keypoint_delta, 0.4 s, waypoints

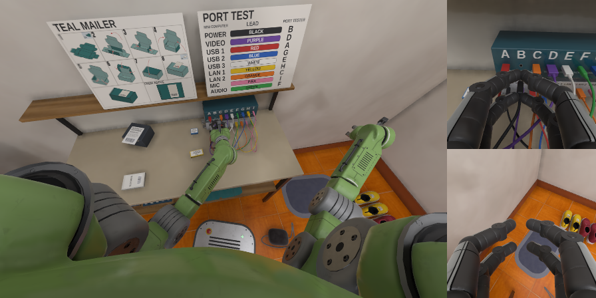R 653 581 428, 55 67 50, 68 0 -74, 13, tips 18 -14 147, 18 14 146, -18 15 147, -18 -15 147. L -33 607 524, -16 34 93, 98 0 17, 0, tips 18 4 147, 18 -7 148, -18 -10 148, -18 6 147. Base. Camera 742, 0 85 52, 100 0 0

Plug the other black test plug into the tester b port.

R500500499502499499496499505t500500500i500500500m500501500r500500500 L498499510t500487493i500520490m500519491r500484492 B500501500
